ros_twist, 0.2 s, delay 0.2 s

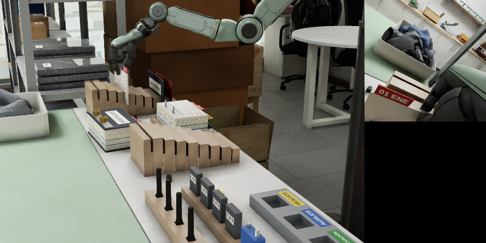R 821 84 163, 11 5 -99, 96 26 12, 0, tips 19 48 148, 23 65 150, 8 52 85, -13 49 76. Base. Camera 286 1945 583, 15 -94 -31, -99 -16 -1

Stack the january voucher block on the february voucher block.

twist: {linear: {x: 0.001, y: 0.000, z: 0.058}, angular: {x: 0.00, y: 0.00, z: 0.00}}
gripper: {position: 0.000}
thumb: {thumb_x: 0.000, thumb_y: 0.000, thumb_z: 0.000}
index: {index_x: 0.000, index_y: 0.000, index_z: 0.000}
middle: {middle_x: 0.000, middle_y: 0.000, middle_z: -0.006}
ring: {ring_x: 0.000, ring_y: 0.003, ring_z: -0.008}
cmd_vel: {linear: {x: 0.000, y: 0.000}, angular: {z: 0.00}}
